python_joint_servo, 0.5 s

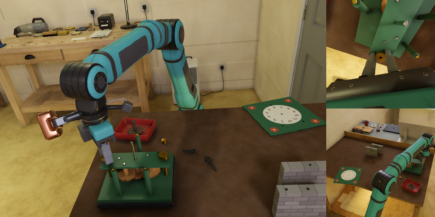R joints 10 21 69 0 91 38, 851 -134 1004, 0 1 -100, 74 68 0, 25. Base. Camera 1335 163 1453, -83 -21 -51, -19 98 -10
arm.servo_j([0.170, 0.359, 1.201, 0.007, 1.581, 0.656])
arm.gripper.move(0.025)
base.move(0.000, 0.000, 0.000)

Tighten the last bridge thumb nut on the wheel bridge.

arm.servo_j([0.170, 0.360, 1.200, 0.004, 1.582, 1.886])
arm.gripper.move(0.015)
